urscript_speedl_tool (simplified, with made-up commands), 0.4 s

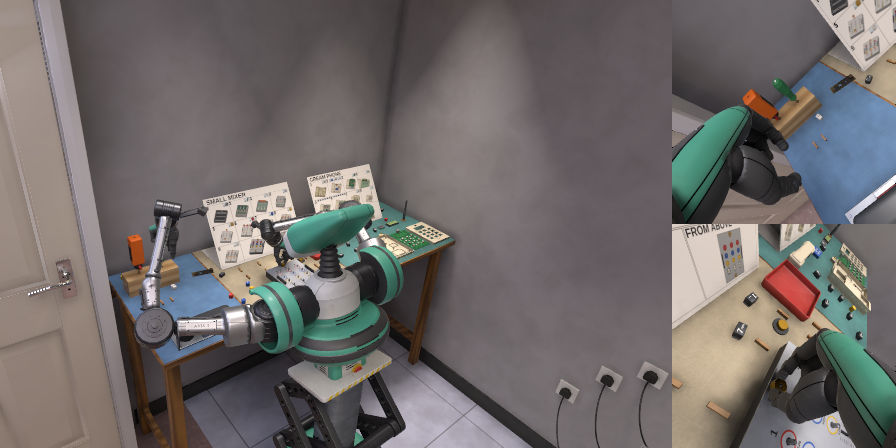R -138 1017 1610, -2 100 0, 71 2 71, 4, tips 17 34 124, 17 60 126, 7 45 63, -10 43 56, -22 42 51. L -465 775 1247, 0 100 0, 50 -1 -87, 18, tips 15 -24 125, 15 -70 125, 7 -43 74, -10 -40 66, -21 -39 60. Base. Camera 1065, 4 45 89, 100 -8 0

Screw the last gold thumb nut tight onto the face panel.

right: speedl(in_tool([0.001, 0.000, 0.000, -0.01, 0.00, 0.25]), a=5)
right: rq_move(255)
right: set_thumb([0.000, 0.000, 0.000])
right: set_index([0.000, 0.000, 0.000])
right: set_middle([0.000, 0.000, 0.000])
right: set_ring([0.000, 0.000, 0.000])
right: set_little([0.000, 0.000, 0.000])
left: speedl(in_tool([0.000, 0.000, 0.000, 0.00, 0.00, 0.00]), a=5)
left: rq_move(208)
left: set_thumb([0.000, 0.000, 0.000])
left: set_index([0.000, 0.000, 0.000])
left: set_middle([0.000, 0.000, 0.000])
left: set_ring([0.000, 0.000, 0.000])
left: set_little([0.000, 0.000, 0.000])
set_base([0.000, 0.000, 0.000])
